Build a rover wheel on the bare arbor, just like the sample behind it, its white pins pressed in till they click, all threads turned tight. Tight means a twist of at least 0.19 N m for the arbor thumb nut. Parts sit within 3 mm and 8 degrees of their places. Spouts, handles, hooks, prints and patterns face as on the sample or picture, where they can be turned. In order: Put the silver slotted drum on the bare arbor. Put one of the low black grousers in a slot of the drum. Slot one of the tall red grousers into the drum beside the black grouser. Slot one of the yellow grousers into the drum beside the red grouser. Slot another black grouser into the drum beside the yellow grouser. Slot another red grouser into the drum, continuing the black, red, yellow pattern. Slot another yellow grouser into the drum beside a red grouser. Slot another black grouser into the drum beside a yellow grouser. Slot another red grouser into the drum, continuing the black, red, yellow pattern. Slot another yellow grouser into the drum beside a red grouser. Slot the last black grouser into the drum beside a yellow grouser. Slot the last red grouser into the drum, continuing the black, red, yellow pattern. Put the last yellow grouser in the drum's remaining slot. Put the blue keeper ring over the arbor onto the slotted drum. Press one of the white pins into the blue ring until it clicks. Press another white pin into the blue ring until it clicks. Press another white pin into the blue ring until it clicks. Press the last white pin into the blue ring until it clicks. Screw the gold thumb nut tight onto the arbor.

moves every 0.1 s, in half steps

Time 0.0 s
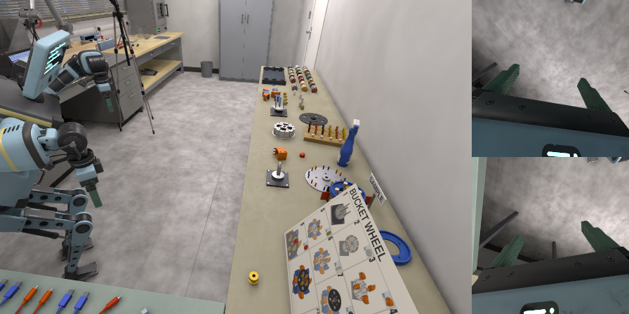C535 R387645397501600500446500584110e316595366 L342631540499600499446500584110e291593595

hold
E510504
E536514
E567527
E591536
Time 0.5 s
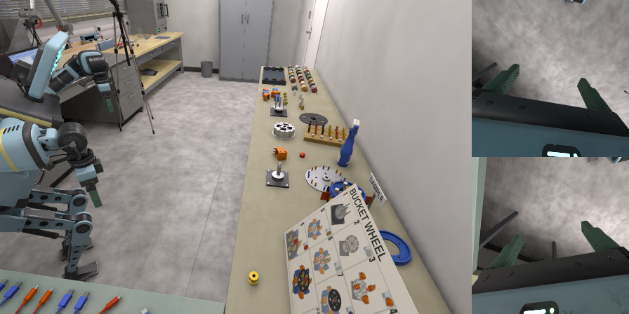C535 R387645397501600500446500584110e316595366 L342631540499600499446500584110e291593595

E595538
E577530
hold
hold
hold
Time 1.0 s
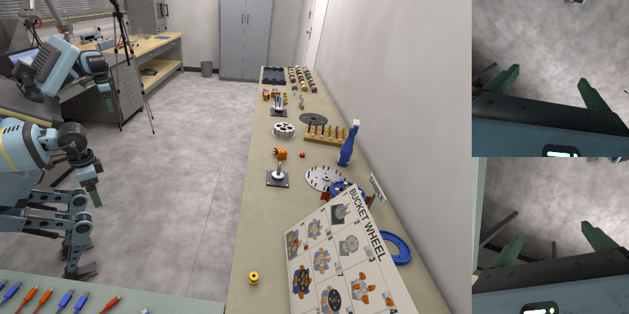C535 R387645397501600500446500584110e316595366 L342631540499600499446500584110e291593595

hold
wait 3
R500498500 L500498500
R500486500e499488499 L499486499e511512503
R499470499e497472497 L499470499e518514501
R499458499e499464496 L500456500e518504498
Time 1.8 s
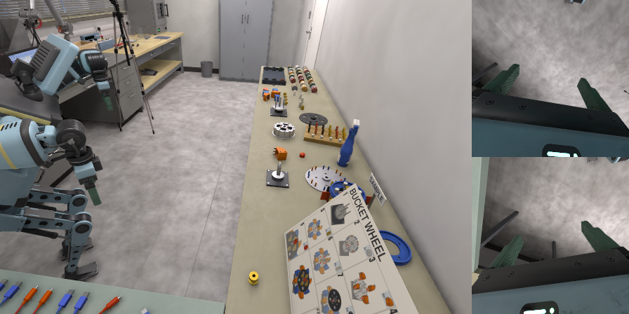C535 R387641397501600500446500584110e316592366 L342627540499600499446500584110e293594595

R500450500501500499500e500462497 L500448500501500499500e515494493
R501450501e500462497 L500450500e511488491
R500460500e503464497 L500460500e508484494
R500460500e504464496 L500460500e507480493
R500458500e504464496 L500458500e507480493
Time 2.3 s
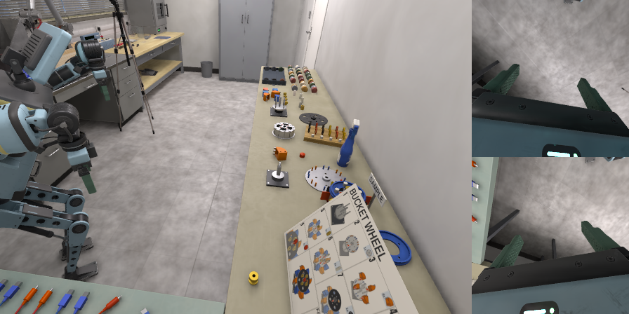C535 R387629397502600501446500584110e316582365 L341614540500600500446500584110e296590593

R500458500e506462497 L501458501e507482493
R501466501499500501500e506464497 L501468501499500501500e506482494
R501478501e506472497 L501482501e501484499
hold
hold
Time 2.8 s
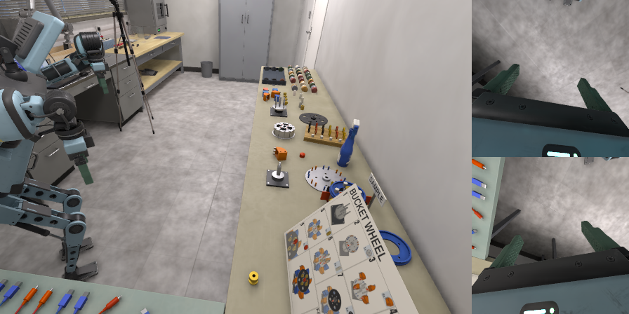C535 R387621397501600500446500584110e317574364 L342607540499600499446500584110e297586593

hold
hold
hold
hold
B504500498
B511501494
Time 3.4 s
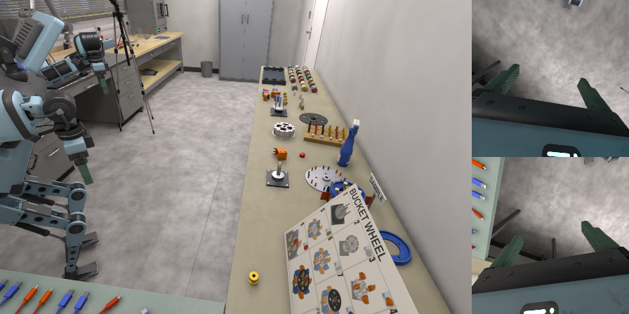C535 R387621397501600500446500584110e317574365 L342607540499600500446500584110e297586593

B517502491
B523502488
B529503485
B534503481
B539503479
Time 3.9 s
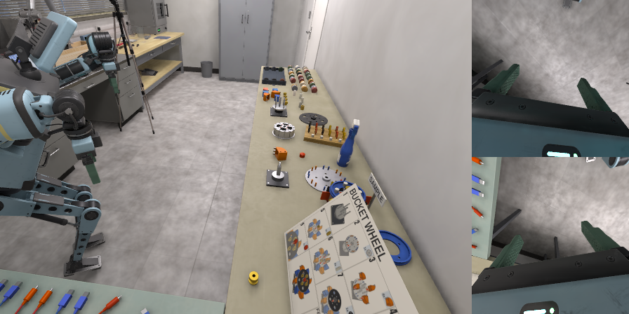C535 R393621399501600500451500587110e322574370 L356607544499600500450500587110e314586598

B545504476
B550504474
B554504471
B557504469
B561505467
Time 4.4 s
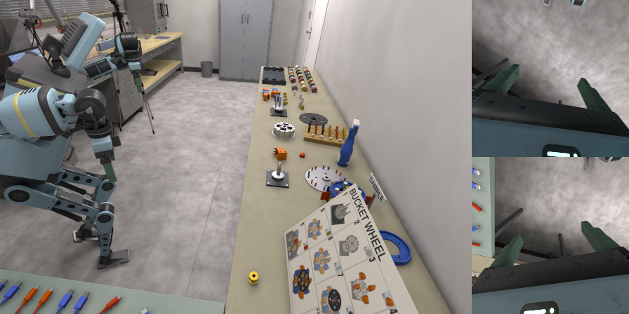C535 R407621401501600500460500592110e333574379 L384607549499600500460500592110e348586608

B564505466
B567505464
B569505463
R501502498 B571505462
B572505461
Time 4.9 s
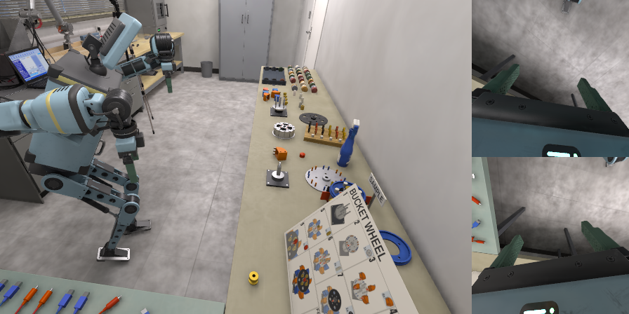C535 R425621401501600500473500596110e348574390 L423607551499600500473500596110e395586614

B572505461
B573505461
B573505462
B572505462
B570505462
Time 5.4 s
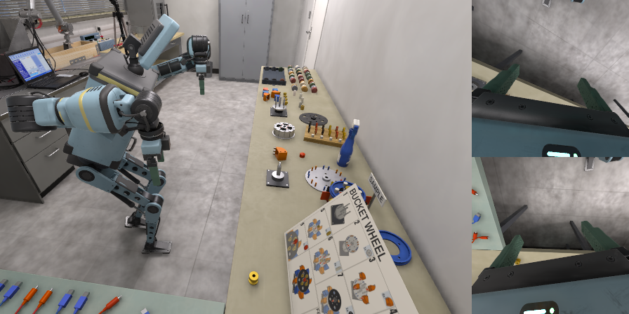C535 R444621399501600500487500599110e367574399 L465607548499600500487500599110e446586614

B568505463
B565504465
B562504467
L499500498 B560505468
B556505470
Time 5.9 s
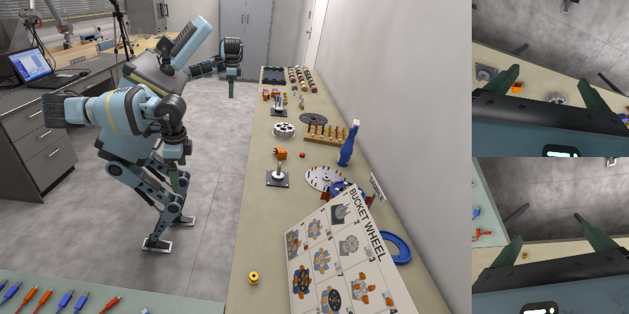C535 R461621394501600500501500600110e384574405 L500607539499600500500500600110e491586607

B551504472
B547503475
B542503478
B536503480
B531503483
